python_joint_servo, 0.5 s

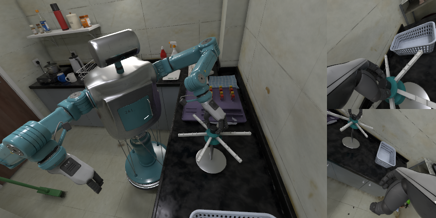R joints 101 61 -59 102 93 -97 13, 489 -309 312, -24 -9 -97, 84 47 -26, 52, tips 15 14 124, 21 80 125, 4 80 125. L joints 131 42 -112 112 72 -75 84, 559 196 255, 0 0 -100, -98 -22 0, 29, tips 15 -25 125, 24 -68 125, 6 -69 126. Torso joints 225. Base. Camera 856 -187 766, -69 36 -62, 56 82 -14
right.servo_j([1.759, 1.072, -1.036, 1.777, 1.629, -1.701, 0.222])
right.gripper.move(0.052)
right.move_thumb(0.015, 0.014, 0.124)
right.move_index(0.021, 0.080, 0.125)
right.move_middle(0.004, 0.080, 0.125)
left.servo_j([2.282, 0.741, -1.953, 1.949, 1.261, -1.302, 1.471])
left.gripper.move(0.029)
left.move_thumb(0.015, -0.025, 0.125)
left.move_index(0.024, -0.068, 0.125)
left.move_middle(0.006, -0.069, 0.126)
torso.move(0.225)
base.move(0.000, 0.000, 0.000)

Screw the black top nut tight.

right.servo_j([1.761, 1.071, -1.035, 1.777, 1.630, -1.703, 0.222])
left.servo_j([2.261, 0.340, -2.032, 1.521, 1.613, -1.810, 2.374])
left.gripper.move(0.033)
left.move_thumb(0.015, -0.026, 0.124)
left.move_index(0.024, -0.070, 0.125)
left.move_middle(0.006, -0.070, 0.126)
torso.move(0.224)
